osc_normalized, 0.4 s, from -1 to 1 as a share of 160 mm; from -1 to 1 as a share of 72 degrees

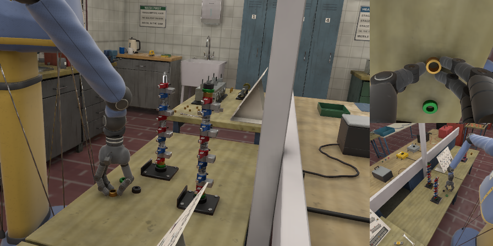R 433 -518 23, 0 0 -100, -98 19 0, 19, tips 0 -21 176, 15 24 178, -15 17 177. Base. Camera 650 -1614 602, 2 96 -28, 100 -1 6

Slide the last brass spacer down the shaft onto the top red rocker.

[0.015, 0.015, 0.122, 0.000, 0.000, 0.000, 0.95, 0.000, 0.000, 0.000, 0.000, 0.000, 0.000, 0.000, 0.000, 0.000, 0.000, 0.000, 0.000]
